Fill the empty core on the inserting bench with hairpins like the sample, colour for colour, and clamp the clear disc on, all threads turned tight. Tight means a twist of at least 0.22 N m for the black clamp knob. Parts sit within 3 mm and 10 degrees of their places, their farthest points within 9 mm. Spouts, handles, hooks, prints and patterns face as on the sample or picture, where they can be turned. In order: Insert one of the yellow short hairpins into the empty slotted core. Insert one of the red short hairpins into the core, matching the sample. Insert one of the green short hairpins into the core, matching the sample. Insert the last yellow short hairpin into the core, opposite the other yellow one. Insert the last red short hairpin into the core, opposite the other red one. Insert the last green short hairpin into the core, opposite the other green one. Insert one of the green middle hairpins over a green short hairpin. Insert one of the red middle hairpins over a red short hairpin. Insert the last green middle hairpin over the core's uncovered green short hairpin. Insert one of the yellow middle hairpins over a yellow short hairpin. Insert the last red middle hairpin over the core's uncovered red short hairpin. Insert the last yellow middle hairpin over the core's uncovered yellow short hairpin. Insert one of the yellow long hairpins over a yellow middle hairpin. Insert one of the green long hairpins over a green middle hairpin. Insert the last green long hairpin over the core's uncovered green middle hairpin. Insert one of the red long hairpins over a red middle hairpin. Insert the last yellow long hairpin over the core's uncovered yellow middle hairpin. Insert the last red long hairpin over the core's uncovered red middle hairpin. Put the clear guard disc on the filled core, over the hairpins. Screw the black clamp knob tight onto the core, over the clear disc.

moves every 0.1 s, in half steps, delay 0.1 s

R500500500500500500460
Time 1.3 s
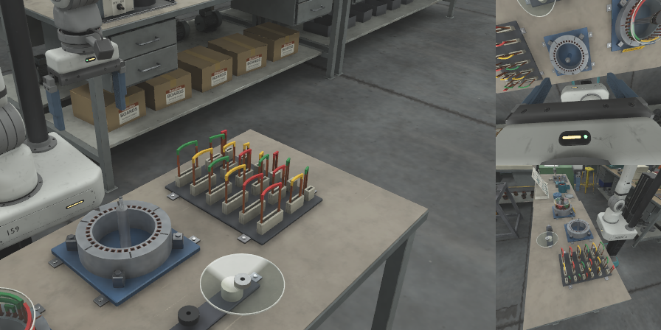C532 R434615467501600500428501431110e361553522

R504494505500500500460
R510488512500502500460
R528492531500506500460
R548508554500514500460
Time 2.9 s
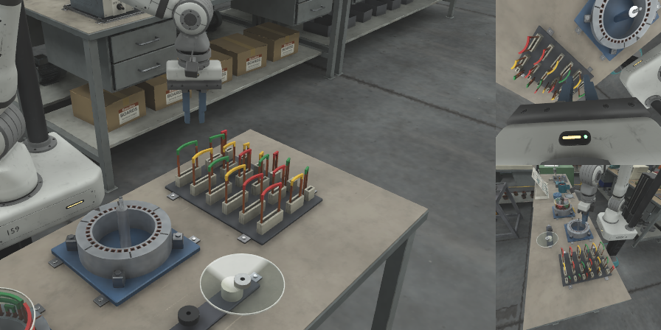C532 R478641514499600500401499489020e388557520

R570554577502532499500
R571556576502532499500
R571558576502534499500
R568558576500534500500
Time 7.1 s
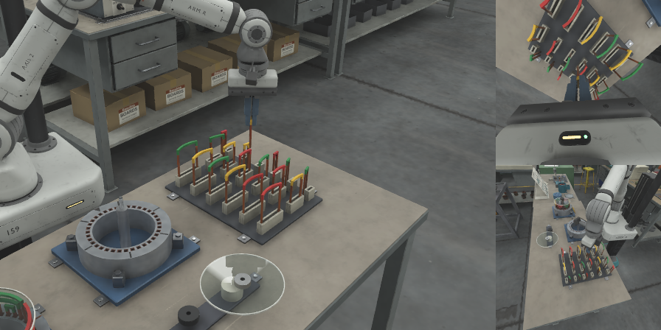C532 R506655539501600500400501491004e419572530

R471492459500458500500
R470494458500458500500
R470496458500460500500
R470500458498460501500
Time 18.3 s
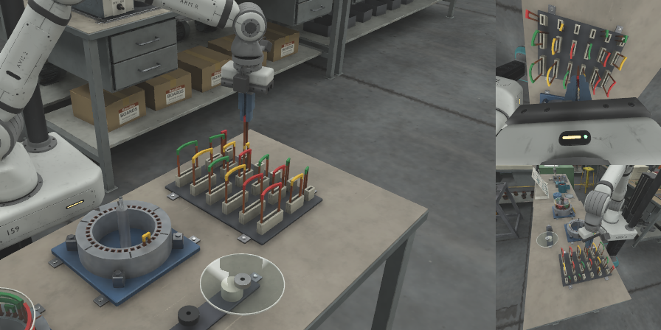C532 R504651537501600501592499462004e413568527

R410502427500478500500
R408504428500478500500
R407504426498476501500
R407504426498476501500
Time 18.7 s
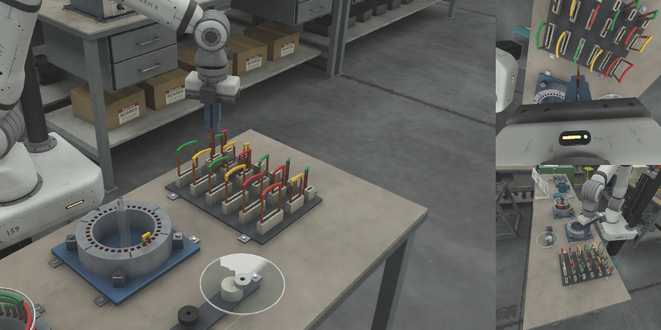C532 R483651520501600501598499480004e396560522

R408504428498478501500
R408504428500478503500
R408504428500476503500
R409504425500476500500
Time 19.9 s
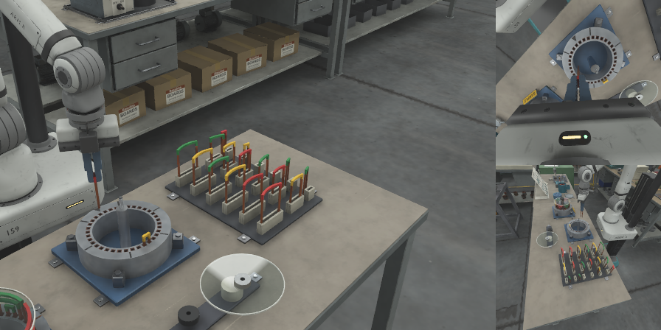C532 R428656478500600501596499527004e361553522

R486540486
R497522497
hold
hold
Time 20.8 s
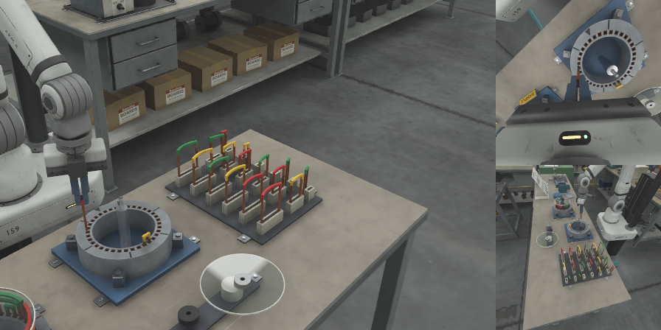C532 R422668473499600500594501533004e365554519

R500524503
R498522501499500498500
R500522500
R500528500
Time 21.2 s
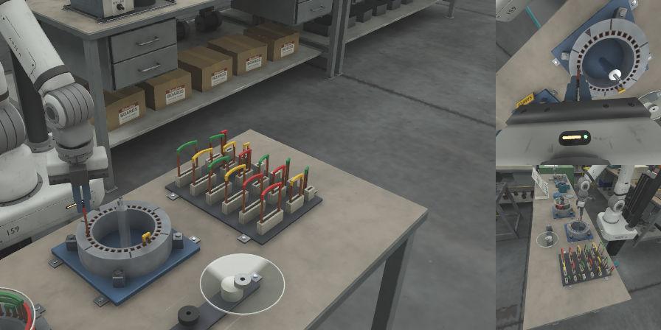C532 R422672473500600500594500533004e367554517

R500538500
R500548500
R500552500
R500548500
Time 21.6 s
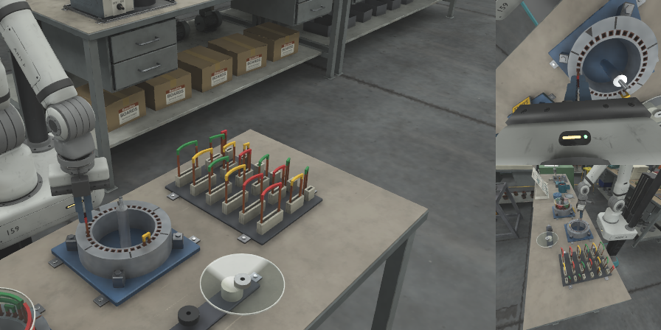C532 R422679473500600500594500533004e372554514

R498538501
R498522501
R500510500
hold
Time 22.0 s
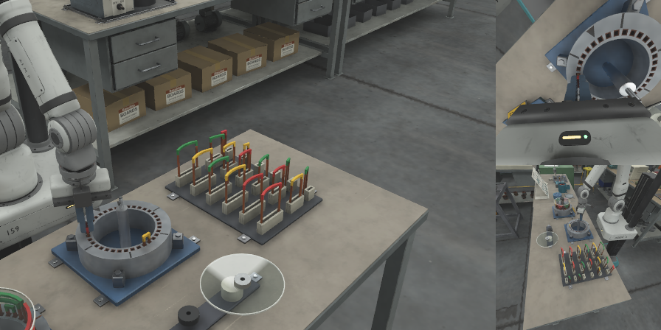C532 R422685473500600500594500533004e376555510

hold
R500508500500500500515
hold
hold
hold
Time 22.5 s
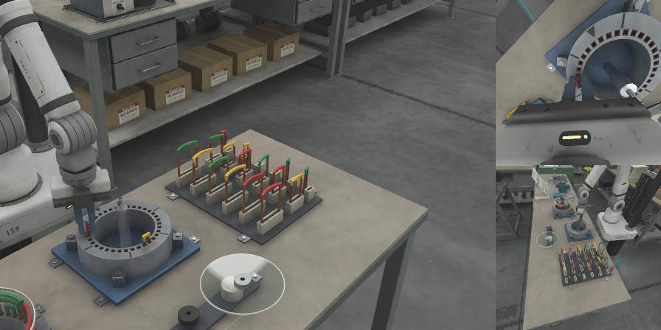C532 R422686473500600500594500533015e377556510

R498490501
R500478500
R504454502500502500500
R511426507500506500500
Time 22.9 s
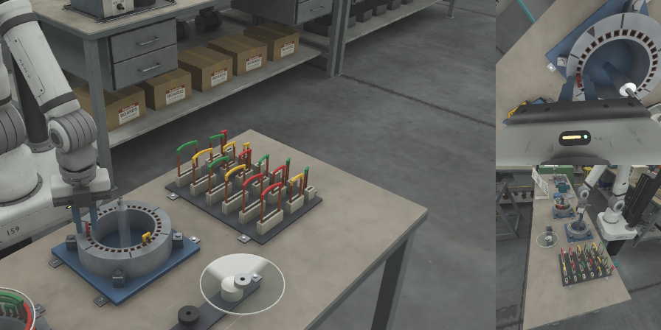C532 R422684473500600500594500533019e375555511

R524410516500510500500
R546410530500514500500
R567428543500518500500
R586454553500520500500
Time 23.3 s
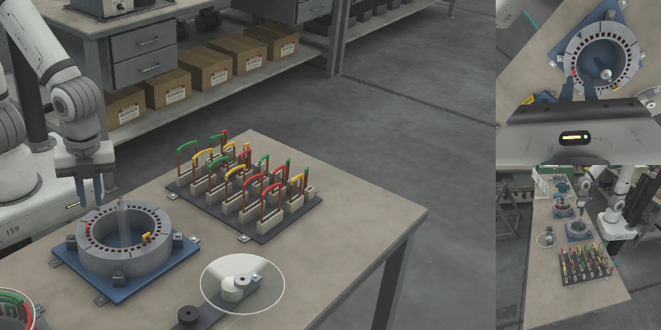C532 R427667476500600500596500527019e366554518

R595482561503520500500
R598502564503520500500
R598512564502520499500
R598514564500520497500
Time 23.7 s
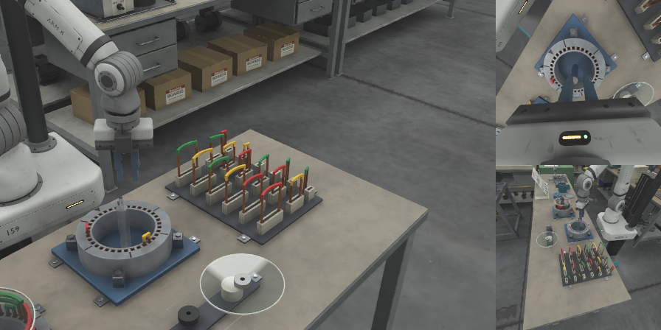C532 R446662488499600500599501513019e373554517

R601514564502518499500
R601514564502518499500
R601516564502520499500
R598516564500520500500
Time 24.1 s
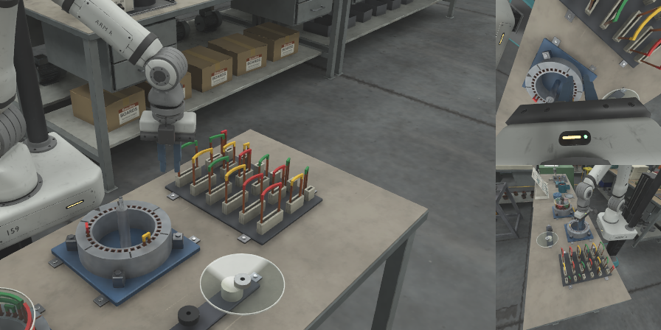C532 R466664501500600500600500499019e389557517

R598516564500520500500
R599516563500520497500
R598514564500520497500
R598514564502518499500
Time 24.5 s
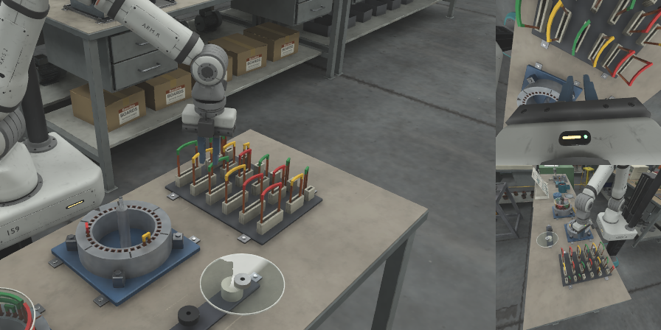C532 R486667514500600500599500485019e405564520

R599514563502518499500
R598514561502520499500
R597516563500520497500
R597518563499520498500
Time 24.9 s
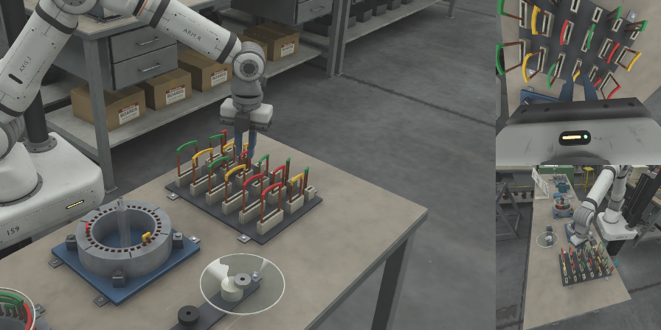C532 R506669527500600501596500472019e422574525

R595520561500518500500
R589522556502514499500
R570522546502510499500
R546520530
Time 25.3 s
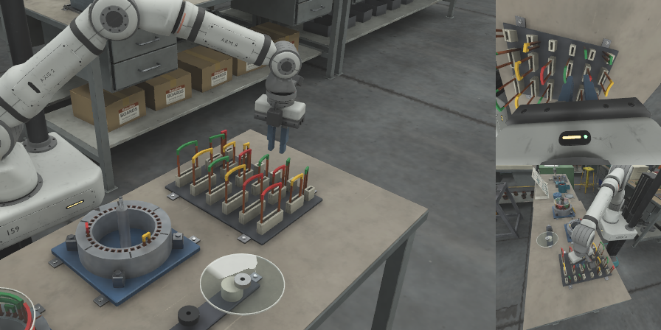C532 R526673540500600500592500460019e437589531

R524516516
R509508505500500497500
hold
hold
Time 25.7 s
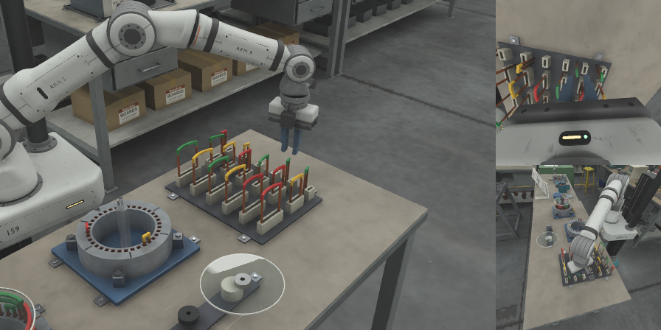C532 R532676544500600501591500458019e443597533

hold
R500508503500498500500
R498518504500494500500
R497530505500490500500
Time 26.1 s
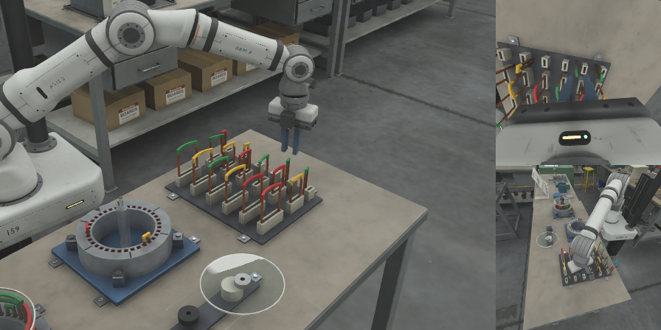C532 R532676544501600501591499458019e443596533

R497536505500490500500
R498534504500494500500
R500528503500498500481
R500518500
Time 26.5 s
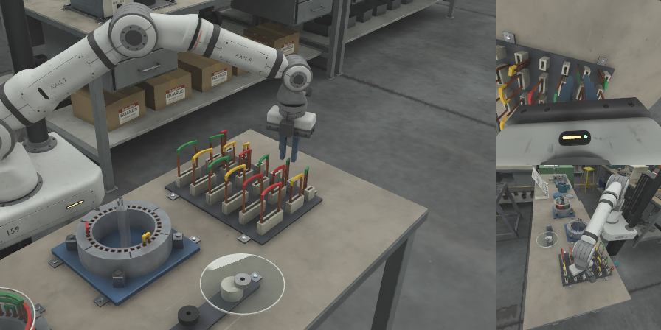C532 R532683545501600501593500463019e444598534

R500508500
hold
hold
hold
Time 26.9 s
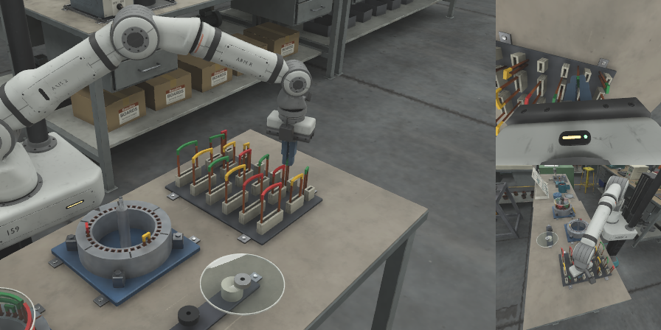C532 R532686545501600501593500464005e444599534

hold
hold
R500486500
R500468500
R499436498
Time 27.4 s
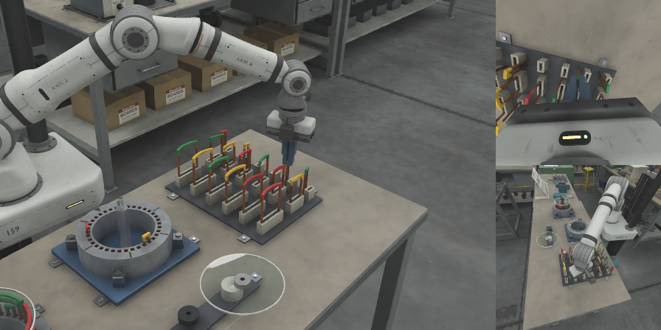C532 R532685545501600501593500463004e444599534

R496412498500502500500
R481400490500512500500
R462404480500526500500
R441422466501534502500
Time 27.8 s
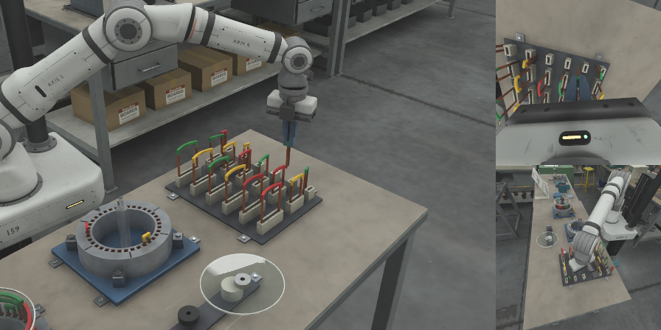C532 R531669544501600501592499461004e440593533

R424440459501538502500
R415462454500540503500
R411472452498540501500
R409484451500540500500
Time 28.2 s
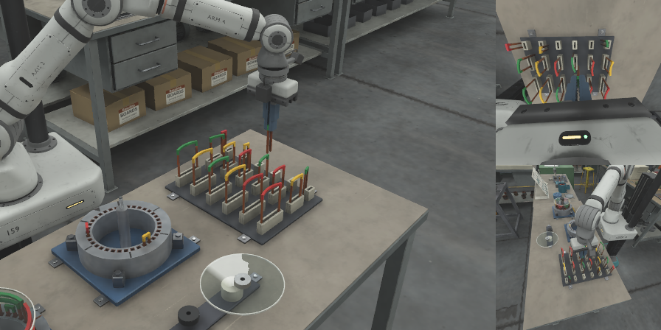C532 R516656537501600501578500438004e426578528

R406490450500540500500
R405496449501540502500
R407498448500540503500
R408500449500540503500
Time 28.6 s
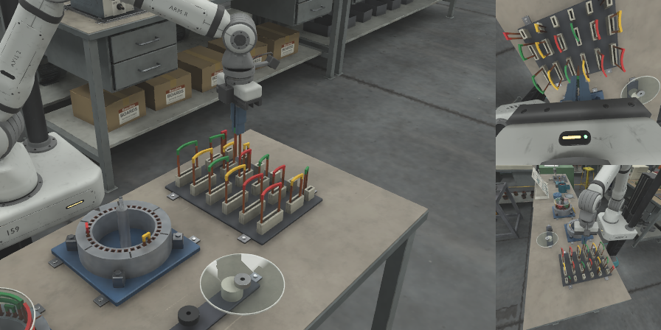C532 R497654526501600501557500418004e409566524

R408500449498540501500
R406500450500540500500
R407500448500540500500
R407502448501540502500
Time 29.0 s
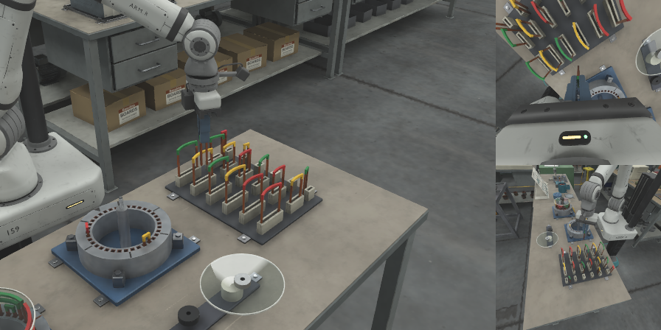C532 R478655516501600501532501405004e393559520

R408506449500540503500
R409512451498540501500
R409520451498538501500
R416530456500534500500
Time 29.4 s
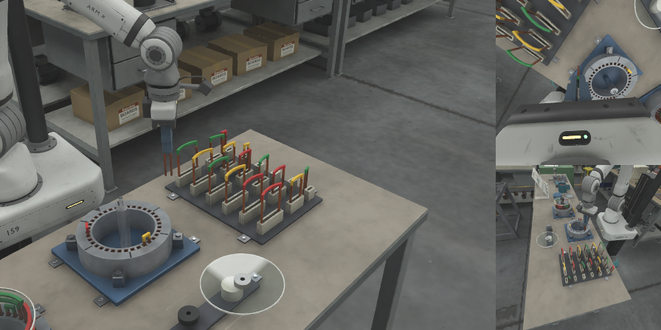C532 R459656505501600501503501400004e378555519

R428540461501530502500
R453540474500520503500
R478534487
R495520497500502500500
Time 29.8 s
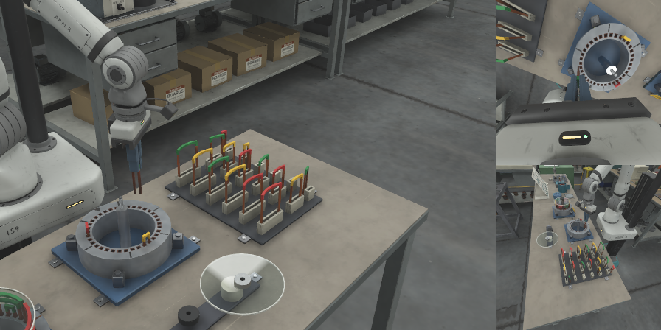C532 R444664498501600502482502402004e370554519

hold
hold
hold
R502510499
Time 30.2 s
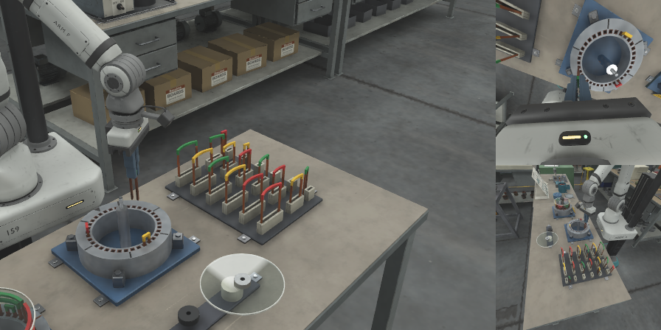C532 R443666497501600502481502402004e371554519

R503520497
R502526499
R502524499499498498500
R500522500
